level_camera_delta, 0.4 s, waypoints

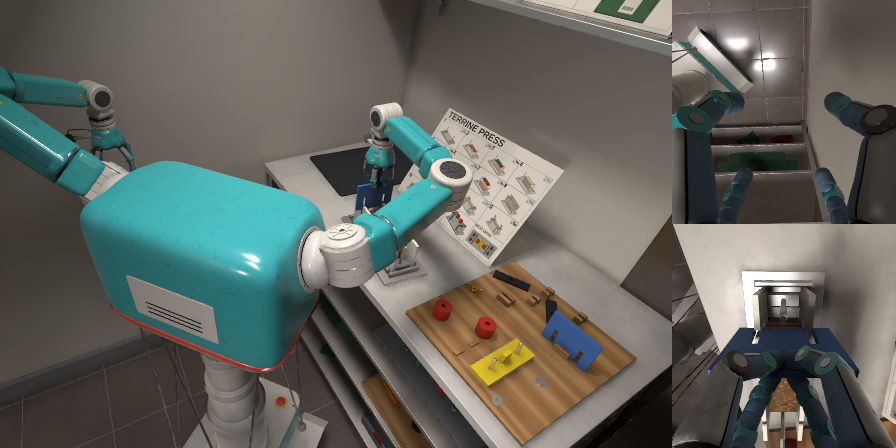R 163 652 1029, 0 100 1, 92 1 -39, 10, tips 0 -10 123, 10 0 123, 0 13 123, -13 0 123. L -602 642 1025, 0 100 0, -95 0 30, 89, tips 0 51 123, 51 0 123, 0 -51 123, -51 0 123. Base. Camera 831, 4 62 78, 100 -6 0

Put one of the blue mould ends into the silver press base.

R500510500500500500490t500508495i487500493m498487493r513500493 L500500500500500500501t500500500i501500500m500500500r500500500 B500500500
